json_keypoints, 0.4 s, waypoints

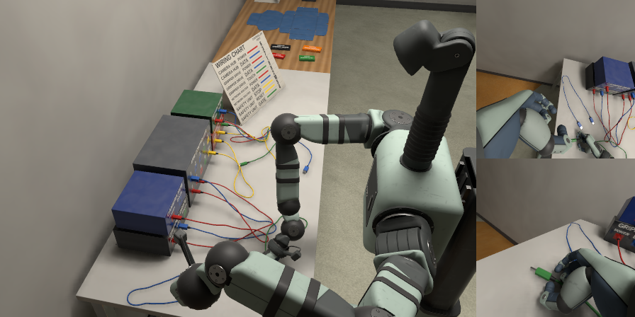R 377 117 808, -14 56 -81, 97 25 0, 11, tips 14 22 90, 14 57 91, 5 36 62, -8 34 55. L 477 317 1151, -11 -84 -52, -64 -35 69, 15, tips 14 -20 90, 14 -58 92, 5 -36 63, -8 -34 55. Base. Camera 278 766 1867, 18 -74 -65, -97 -23 -1
{"right": {"points": [393.4, 49.3, 905.4, 361.3, 113.1, 807.7, 391.8, 120.9, 807.8], "thumb": [14.2, 22.4, 90.3], "index": [14.4, 56.7, 91.2], "middle": [4.8, 36.2, 62.0], "ring": [-8.4, 33.7, 55.3]}, "left": {"points": [490.2, 418.5, 1213.6, 466.1, 311.1, 1162.6, 488.2, 323.1, 1138.7], "thumb": [13.7, -20.0, 90.3], "index": [14.2, -58.1, 91.9], "middle": [5.5, -36.4, 62.5], "ring": [-8.2, -34.0, 55.3]}, "base": [0.0, 0.0, 0.000]}

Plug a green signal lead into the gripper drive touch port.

{"right": {"points": [394.1, 47.6, 897.0, 362.0, 111.5, 799.3, 393.0, 119.3, 799.4], "thumb": [14.3, 22.1, 90.4], "index": [14.7, 56.8, 91.2], "middle": [5.7, 36.4, 61.7], "ring": [-8.4, 33.6, 54.7]}, "left": {"points": [490.4, 417.2, 1215.0, 466.3, 310.5, 1162.9, 488.1, 322.5, 1139.5], "thumb": [13.7, -19.5, 89.9], "index": [14.2, -58.0, 91.9], "middle": [5.5, -36.5, 61.7], "ring": [-8.5, -34.0, 55.8]}, "base": [0.0, 0.6, 0.000]}
